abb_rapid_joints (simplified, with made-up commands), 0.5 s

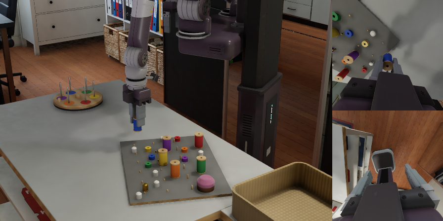R joints -14 8 24 125 0 24 14, 326 -123 217, 0 0 -100, 0 -100 0, 94. L joints 89 45 18 100 1 17 -20, 67 576 83, 0 1 -100, 94 -35 0, 26. Torso joints 797. Base. Camera -808 1870 789, 47 -79 -39, -86 -50 -1
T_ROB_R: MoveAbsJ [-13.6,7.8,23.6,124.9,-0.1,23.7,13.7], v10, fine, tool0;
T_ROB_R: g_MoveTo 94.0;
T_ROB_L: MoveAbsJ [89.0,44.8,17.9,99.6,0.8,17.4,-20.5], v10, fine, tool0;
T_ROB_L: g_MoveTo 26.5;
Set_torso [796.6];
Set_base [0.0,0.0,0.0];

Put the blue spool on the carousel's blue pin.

T_ROB_R: MoveAbsJ [-13.6,7.8,23.6,124.8,0.0,23.8,13.6], v10, fine, tool0;
T_ROB_L: MoveAbsJ [71.0,37.3,20.2,107.5,1.5,14.6,-10.4], v300, fine, tool0;
T_ROB_L: g_MoveTo 16.5;
Set_base [0.1,0.1,0.0];
